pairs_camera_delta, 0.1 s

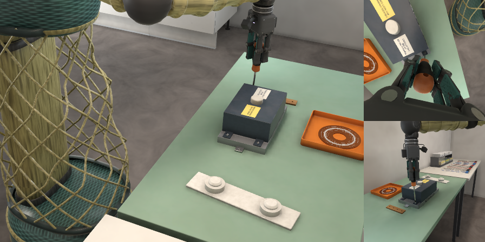R 244 -213 1620, -2 84 55, -43 -50 75, 30. Camera 1701, 3 -84 -54

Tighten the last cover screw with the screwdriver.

position x=+0 y=+3 z=+0 rotation rx=-0.2 ry=+21.8 rz=+14.2 grip=-9
